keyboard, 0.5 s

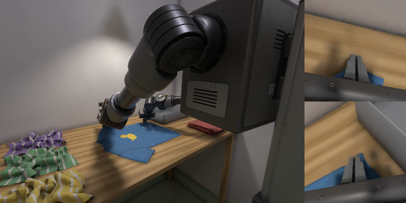R -50 374 1065, -19 79 59, 95 0 31, 3. L -318 376 957, -38 79 49, 79 0 62, 3. Base. Camera 391, 0 21 98, 100 -2 0

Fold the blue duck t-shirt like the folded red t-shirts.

R> a3 r29 s2 q2 x1 L> d3 r46 s10 x2
